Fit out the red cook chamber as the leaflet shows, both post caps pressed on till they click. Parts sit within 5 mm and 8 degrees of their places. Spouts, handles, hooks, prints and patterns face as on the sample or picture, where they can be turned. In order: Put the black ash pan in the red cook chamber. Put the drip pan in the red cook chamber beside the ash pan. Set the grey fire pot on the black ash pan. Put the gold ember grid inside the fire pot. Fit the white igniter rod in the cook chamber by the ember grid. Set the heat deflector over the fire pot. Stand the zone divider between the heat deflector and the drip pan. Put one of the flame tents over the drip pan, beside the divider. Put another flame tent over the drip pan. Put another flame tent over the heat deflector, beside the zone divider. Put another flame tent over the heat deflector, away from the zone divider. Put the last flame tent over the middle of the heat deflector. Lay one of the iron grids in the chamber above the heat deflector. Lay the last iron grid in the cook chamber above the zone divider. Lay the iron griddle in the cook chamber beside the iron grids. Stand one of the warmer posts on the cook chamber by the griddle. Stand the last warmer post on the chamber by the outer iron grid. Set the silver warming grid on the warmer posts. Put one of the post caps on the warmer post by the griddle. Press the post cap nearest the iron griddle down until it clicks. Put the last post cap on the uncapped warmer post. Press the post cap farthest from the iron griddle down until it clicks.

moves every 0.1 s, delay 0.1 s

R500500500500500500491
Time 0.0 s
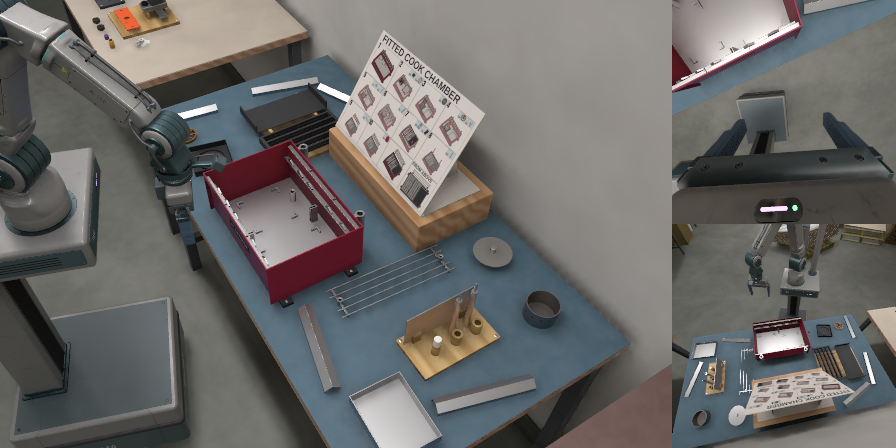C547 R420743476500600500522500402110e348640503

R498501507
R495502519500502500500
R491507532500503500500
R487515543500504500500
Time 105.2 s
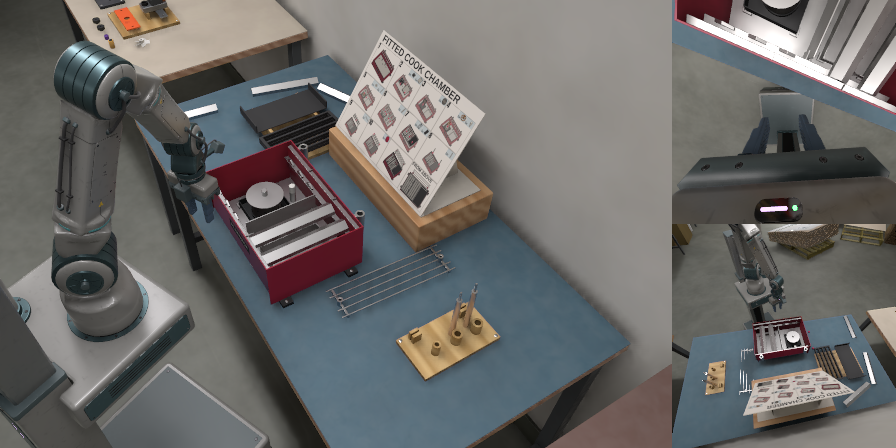C547 R416770505501600500585499447041e405641455

B507500510
B514500522
B520500535
B526501546
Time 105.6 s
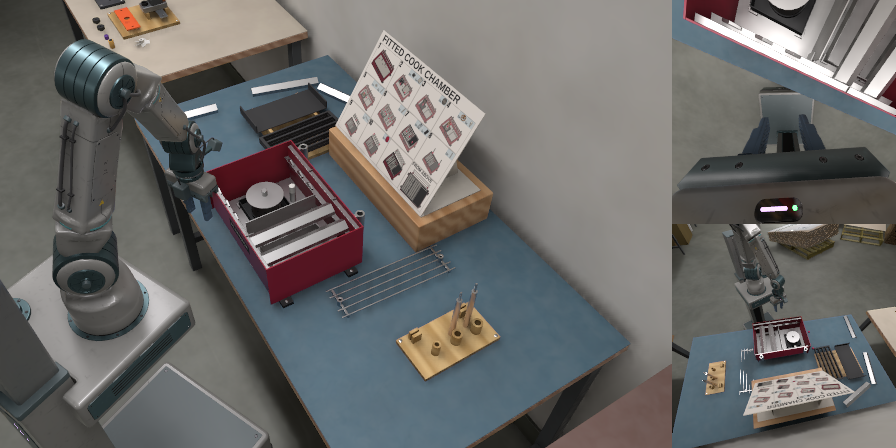C547 R416770510501600500587499450041e406641461

B531501555
R499500500 B536502562
B540502568
R499500501 B544503575
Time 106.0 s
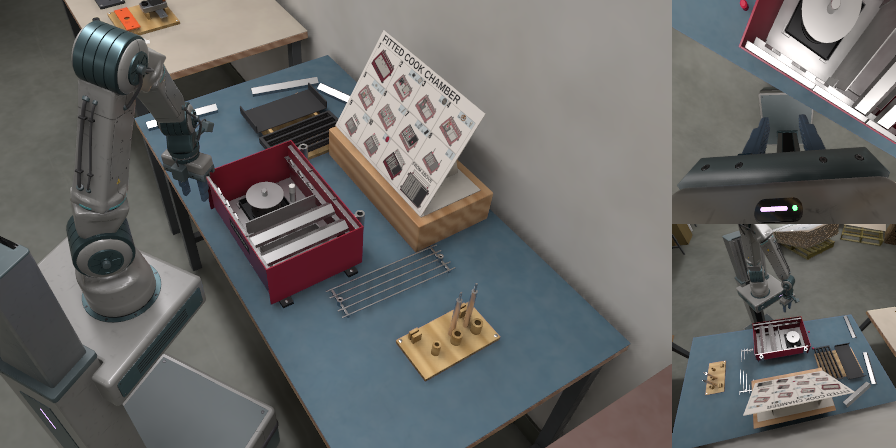C547 R410770528501600500593499464041e408641479

B547504580
B549504583
B550504583
B551505583
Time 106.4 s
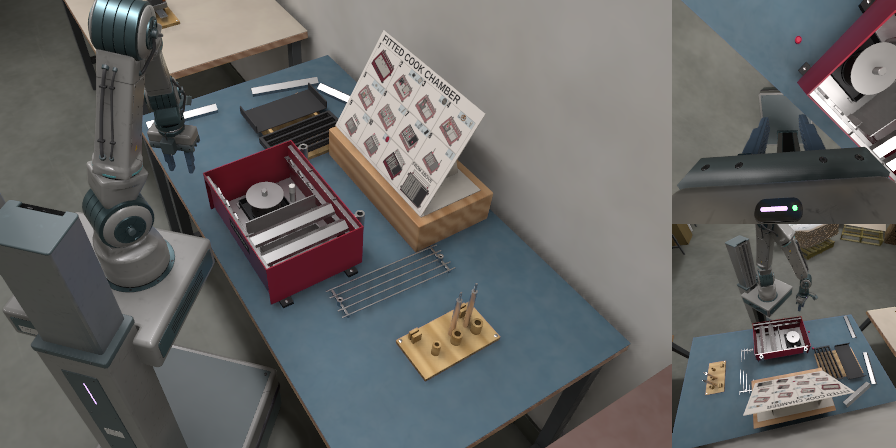C547 R394770556501600500599499489041e405641505

B550505584
B549505580
B547504574
B545504570
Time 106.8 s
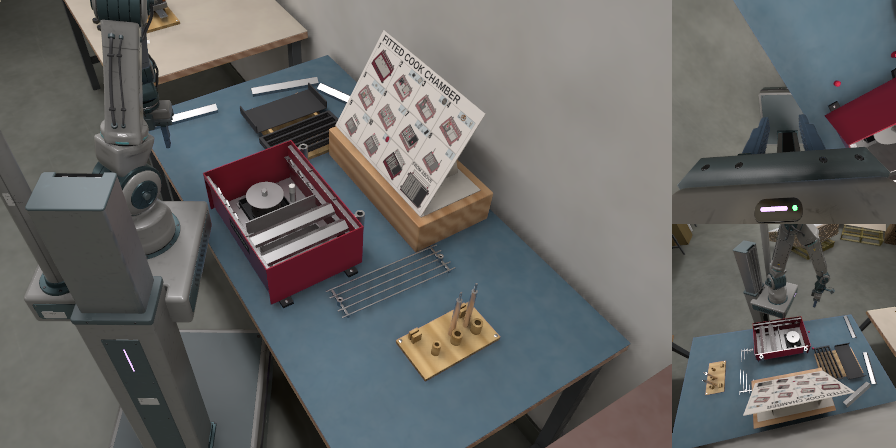C547 R375770574501600500599499511041e396641530

B541504564
B536503558
B531503548
R501500499 B526502539
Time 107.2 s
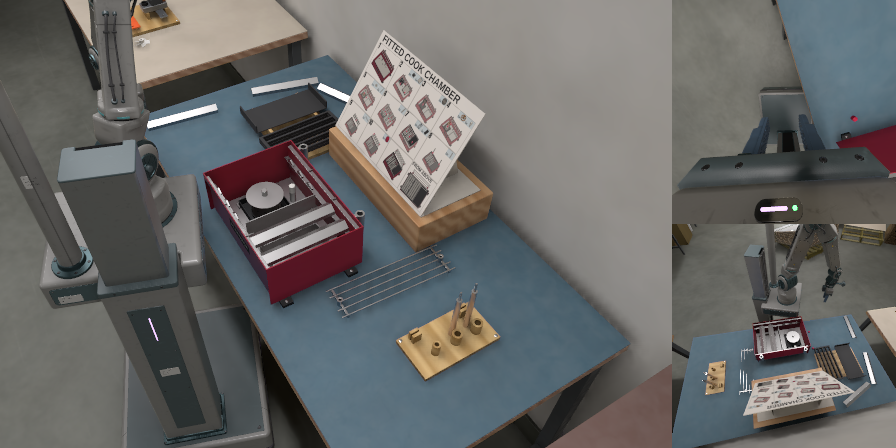C547 R355770587501600500595499530041e385641547

R501500500 B521502530
B514502520
B507501512
hold
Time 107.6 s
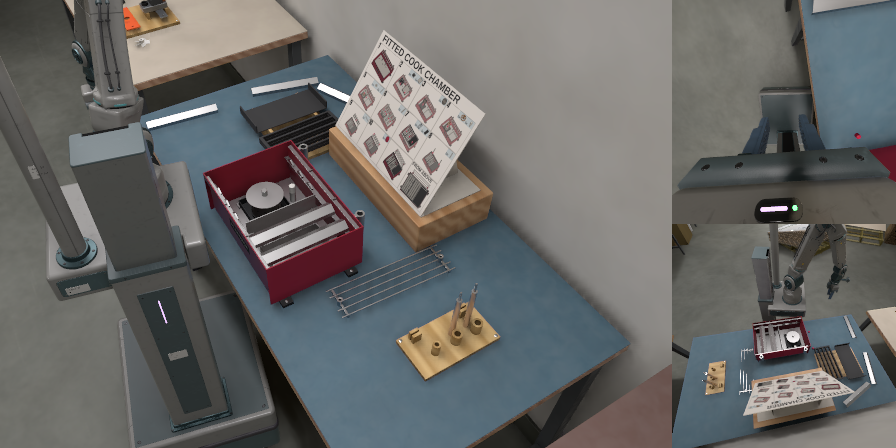C547 R346771593501600501593499538041e380641553

hold
R501500500
hold
hold
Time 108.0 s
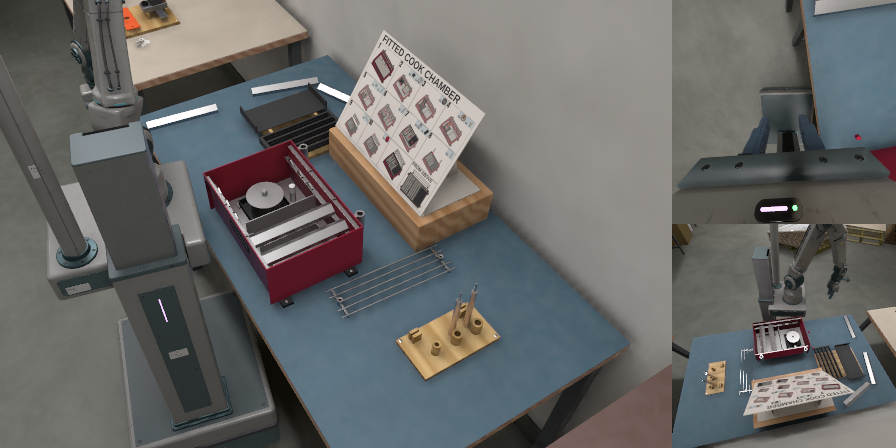C547 R346770592501600501593499538041e380641553

hold
hold
hold
hold
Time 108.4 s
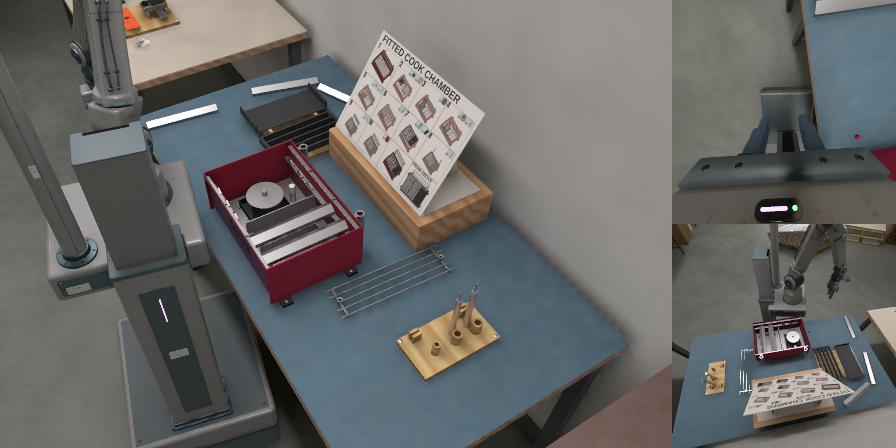C547 R346770592501600501592499538041e380641553

B503500498
B512500493
B526500485
B540499474
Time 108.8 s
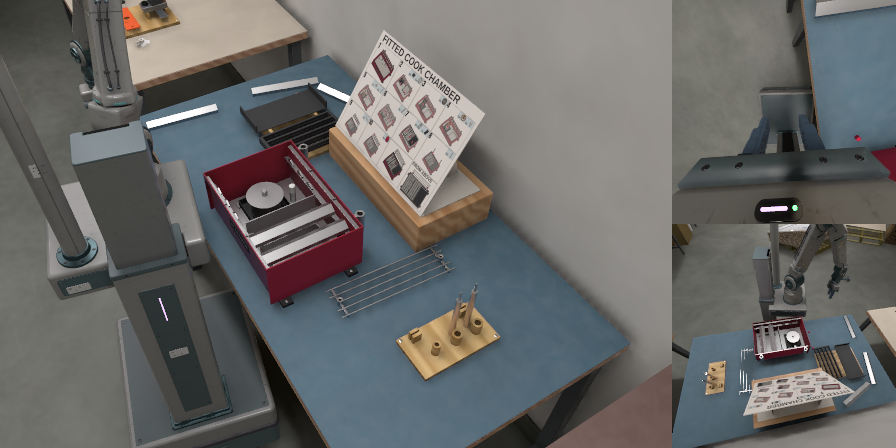C547 R345770595501600501592499538041e378641558

R500501502 B551498463
B558497459
B561496460
B561496461
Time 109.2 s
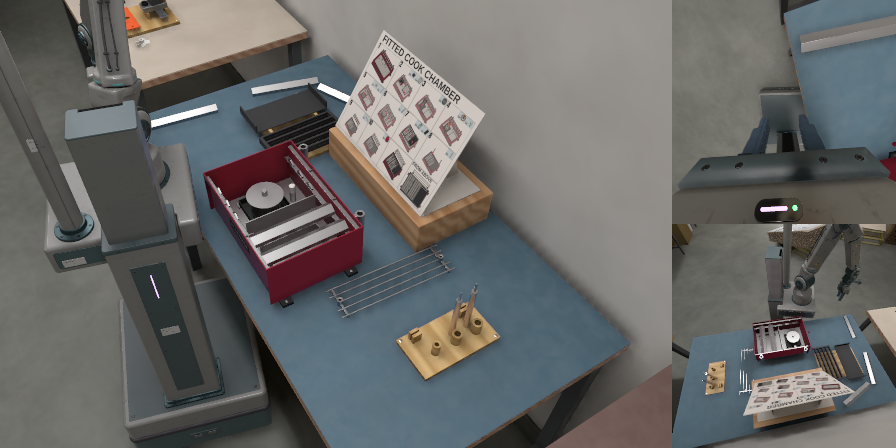C547 R346770623501600501596499529041e376641580

B557496466
B549497472
B538497480
B525498488
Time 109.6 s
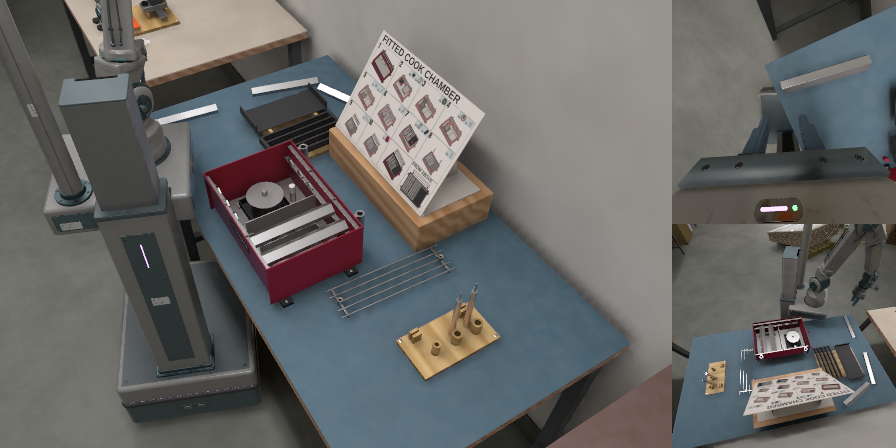C547 R350771644501600500598499521041e376641601

hold
hold
hold
hold
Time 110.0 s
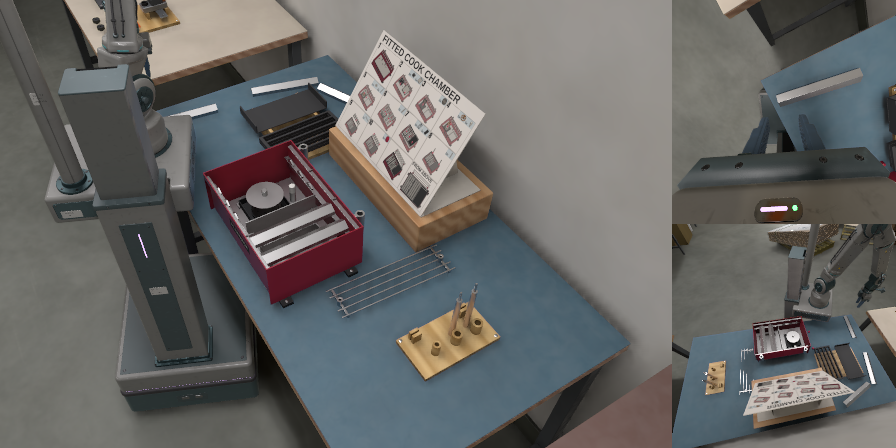C547 R351770648501600500598499520041e376641603

hold
hold
hold
R512497502500499500515 B500500500
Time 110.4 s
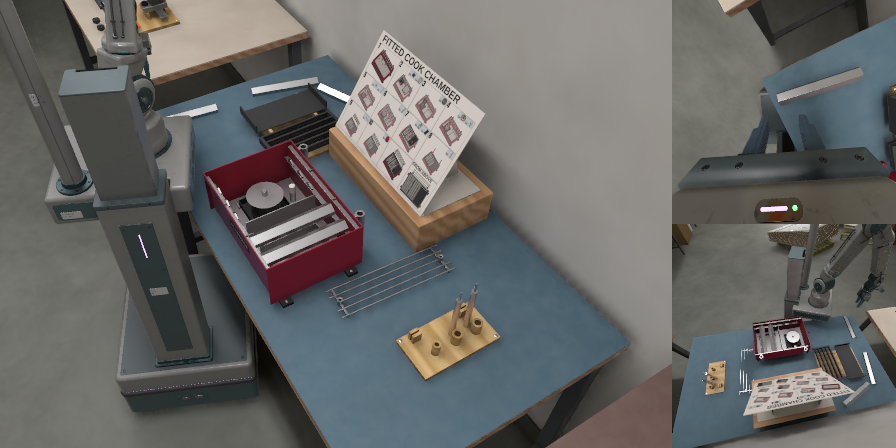C547 R350770648501600500598499520041e376641603

R526495505500498500500
R542497508500497500500
R551502510500495500500
R555505511500494500500
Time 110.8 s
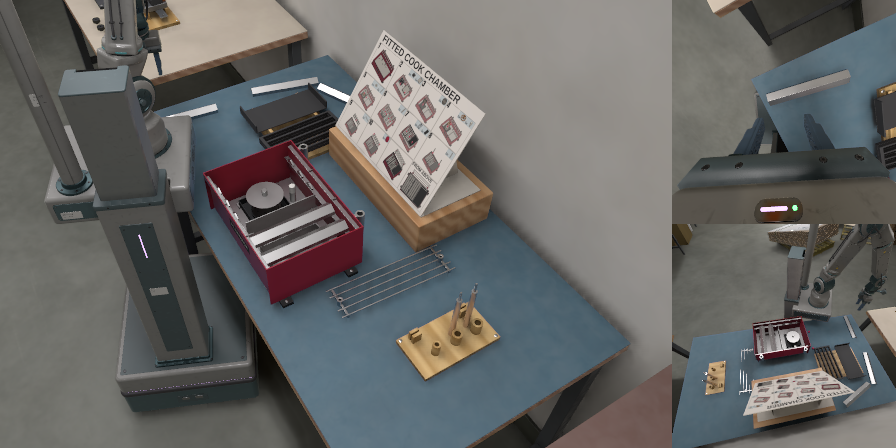C547 R366770651501600500597499524056e382641601

R556506510500494500500
R556507511500493500500e533509503
R556507511500492500500e535511503
R556507511501492500500e534512502
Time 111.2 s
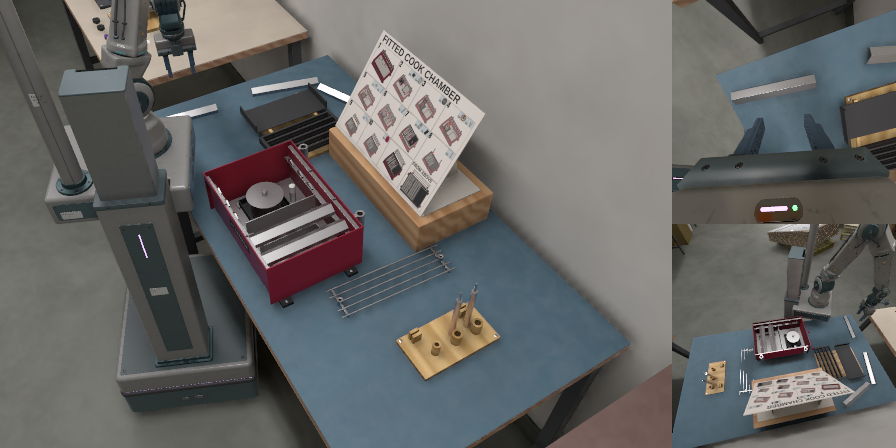C547 R387772655500600500594500533056e395644602

R555507511501492499500e533513502
R555507511500492499500e533515501
R556508511500492500500
R556508511500491500500
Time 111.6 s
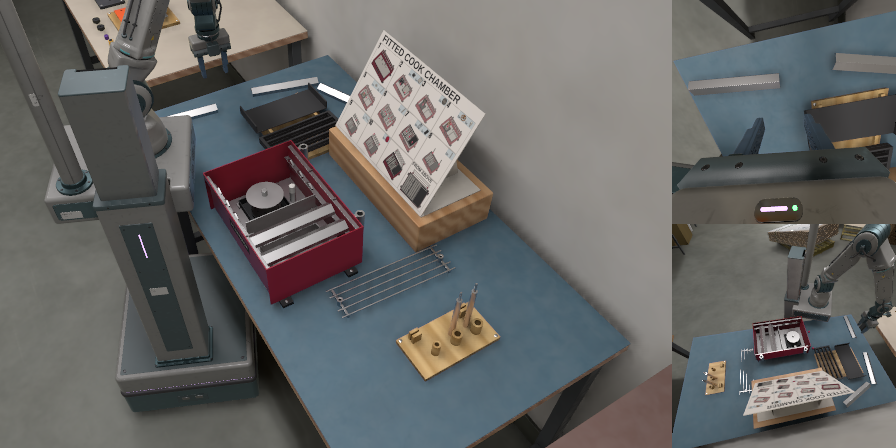C547 R411775660500600500590500544056e410651602

R555507511500491499500
R555507511500491499500
R555507511501491499500
R556507511501491500500e532525497
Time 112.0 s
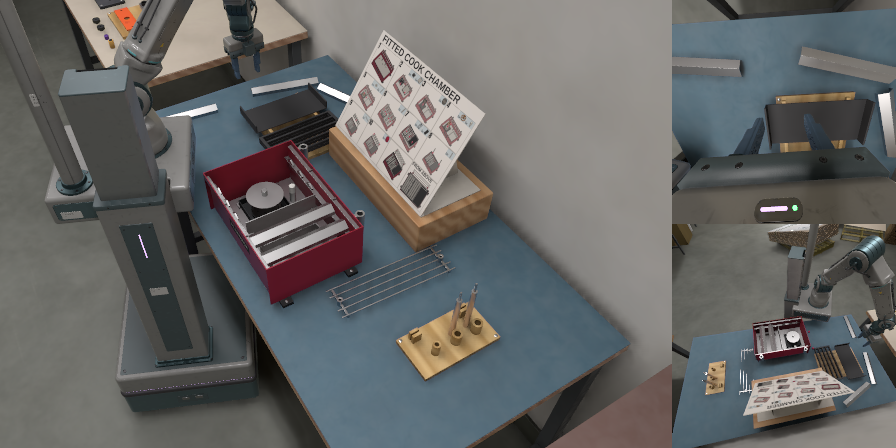C547 R435779664500600500583500556056e424660602

R555507511500492500500e532527498
R555507511500492499500e529529500
R555507511500492499500
R555507511500492499500
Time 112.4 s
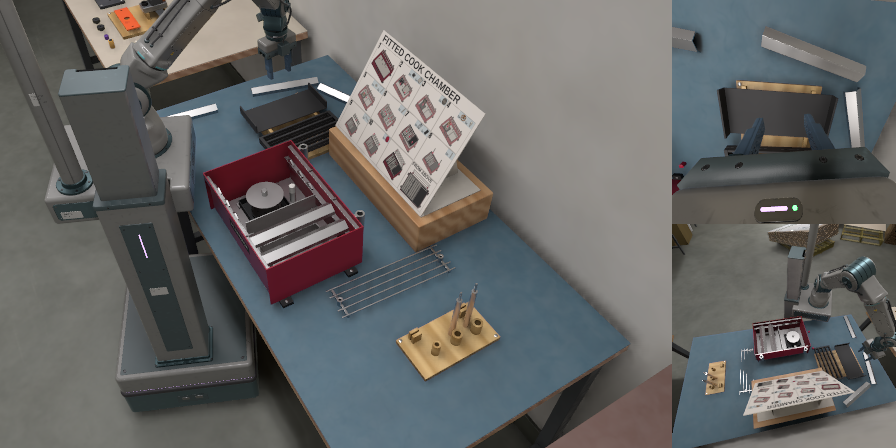C547 R459782669500600501575500566056e437673602

R556507511501492499500
R555508511501493500500
R555508511500494500500
R555509512500494499500
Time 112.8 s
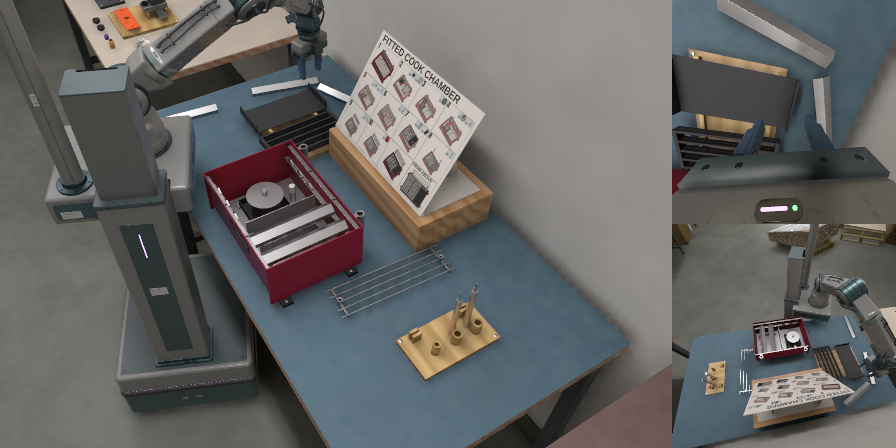C547 R483785673499600501567500574056e446688605

R553510511500495499500
R542512508500496499500
R529512506
R514507504501499499500
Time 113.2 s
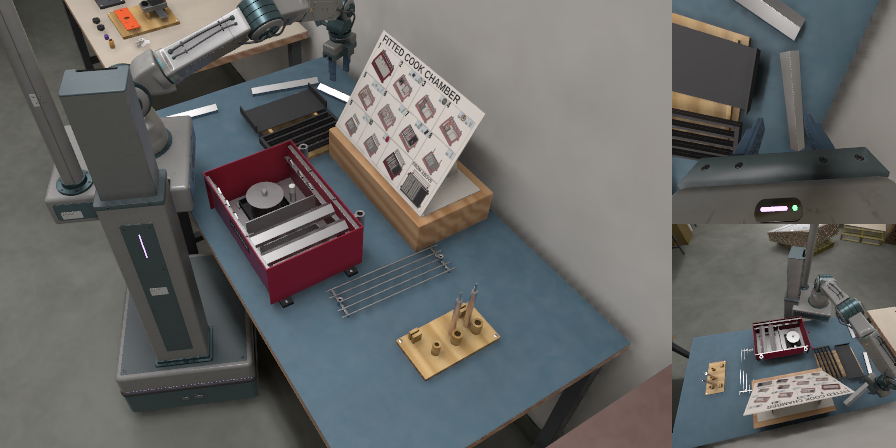C547 R503790677500600500562500579056e450705612

hold
hold
R500500500
R501502501
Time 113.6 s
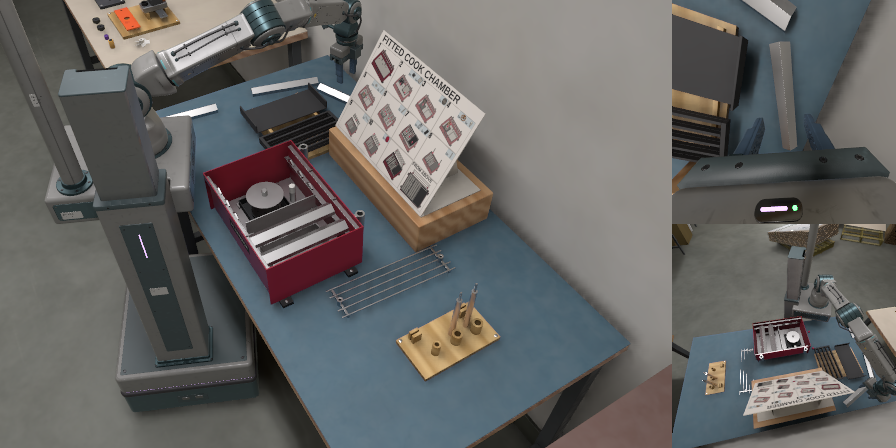C547 R505791677500600501561499579056e450706613

R502511501
R502521502499500500500e502517504
R502531502e503524505
R501535502
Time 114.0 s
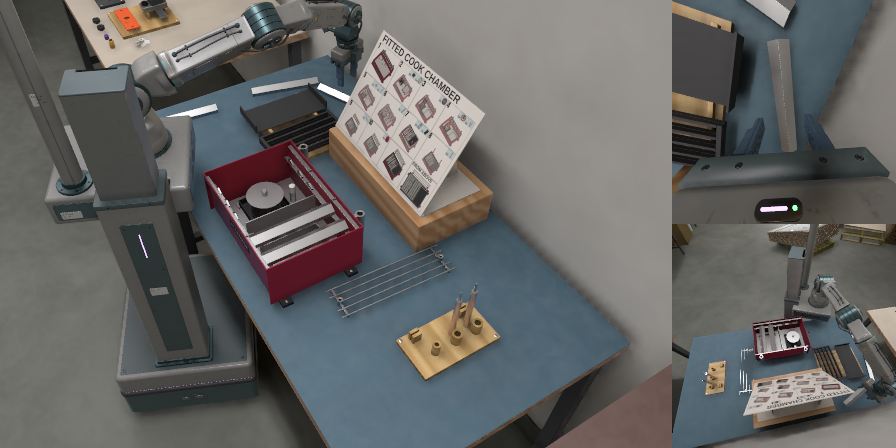C547 R506799678500600500562500579056e451713615

R500534501500499499500
R500528500
R501521499
R500514500
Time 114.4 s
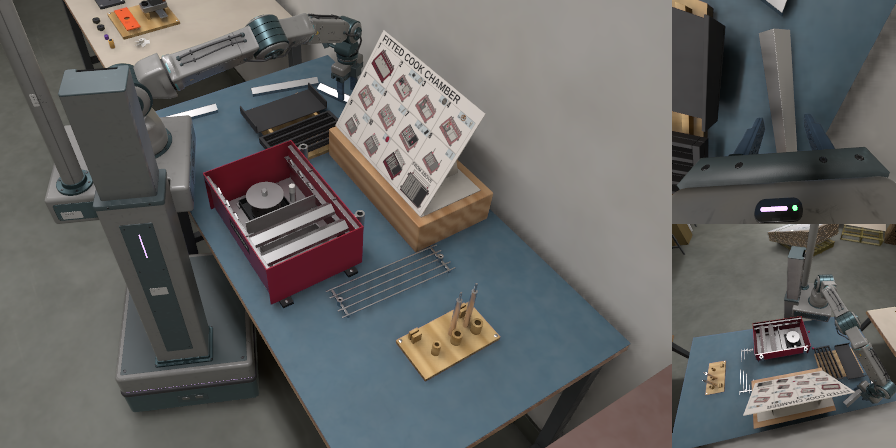C547 R506810678501600500561499579056e452720616

R500507500
R500502500500500500460
R500500500500500500460
R499500500500500500460
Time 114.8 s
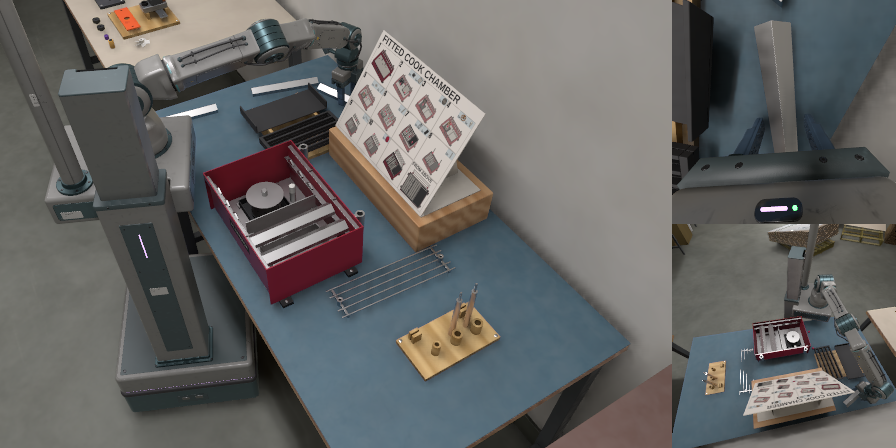C547 R506813678501600500561499579042e451722617

R499500500500500500490
R500498500500501500490
R499488499500503500490
R497474496500506500500
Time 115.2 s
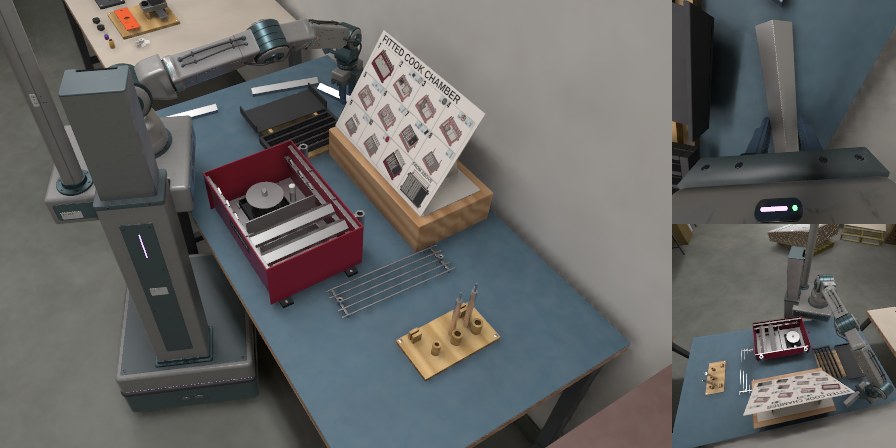C547 R506813678501600500562499579036e451720616

R492463485500513500500
R486459475500520500500
R480462466501526501500e496442466
R476467462500530501500e492446465
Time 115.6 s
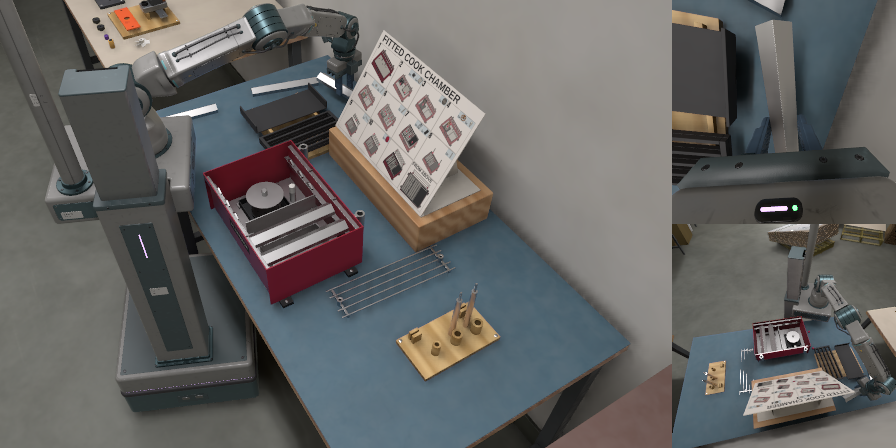C547 R502798671502600500578499563036e451699606

R474473459500532501500e487448469
R474476459500533501500e482451473
R475478459500534501500
R476480459500534501500
